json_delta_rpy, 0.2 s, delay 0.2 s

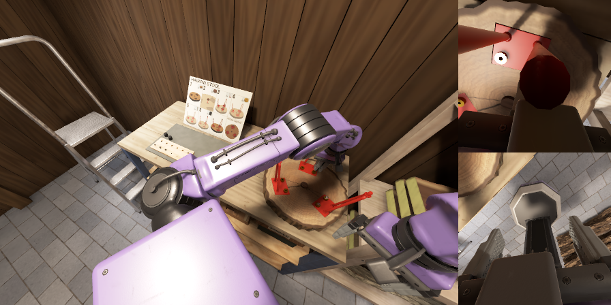R 357 -43 277, 0 0 -100, 0 -100 0, 94. L 651 195 96, 6 4 -100, 57 -82 0, 9. Base. Head 58 49. Camera 92 67 665, 35 56 -75, 85 -53 0

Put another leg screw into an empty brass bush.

{"left": {"position": {"x": 1.6, "y": 2.1, "z": -5.2}, "grip": 0.05}}
